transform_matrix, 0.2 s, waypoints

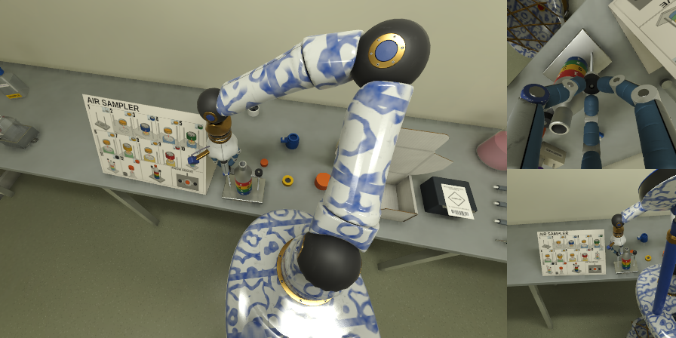R 380 192 168, 0 0 -100, 100 4 0, 16, tips 0 -16 147, 14 8 147, -14 8 146. Base. Head -6 60. Camera 6 144 781, 50 -5 -87, -10 -99 0
matrix: -0.040 0.999 -0.002 0.380 0.999 0.040 0.003 0.192 0.004 -0.002 -1.000 0.168; gripper: 0.016; thumb: 0.000 -0.016 0.147; index: 0.014 0.008 0.147; middle: -0.014 0.008 0.146
base: 0.000 0.000 0.000
head: -0.104 1.049

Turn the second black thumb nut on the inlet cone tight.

matrix: -0.520 0.854 -0.003 0.380 0.854 0.520 0.002 0.192 0.004 -0.002 -1.000 0.168; middle: -0.014 0.007 0.147
